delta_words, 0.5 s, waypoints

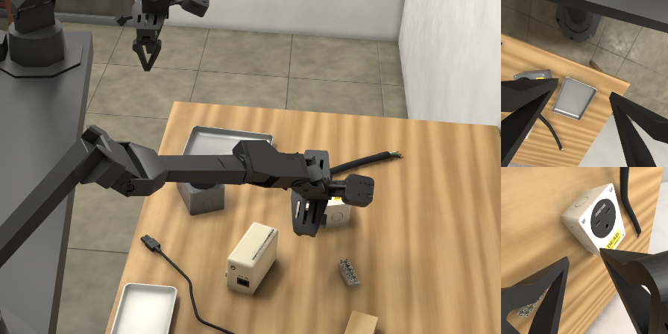R 166 957 1181, 31 80 52, 14 -58 80, 40. L -166 802 1444, -1 100 3, -3 -3 100, 66. Camera 1035, 2 59 81, 100 -4 0

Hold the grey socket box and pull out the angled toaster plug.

R right 5 down 23 away 15 tipleft 1 open 1 L right 0
